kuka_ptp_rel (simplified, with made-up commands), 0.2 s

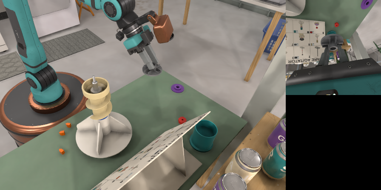R joints -3 1 98 4 46 -6, 797 51 303, 57 8 -82, -13 99 1, 27. Base. Camera 1092 -475 724, -39 61 -69, 84 55 2

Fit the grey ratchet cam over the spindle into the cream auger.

PTP_REL {A1 3.38, A2 -1.58, A3 -1.27, A4 1.86, A5 3.15, A6 -3.12}
GRIP(24.4)
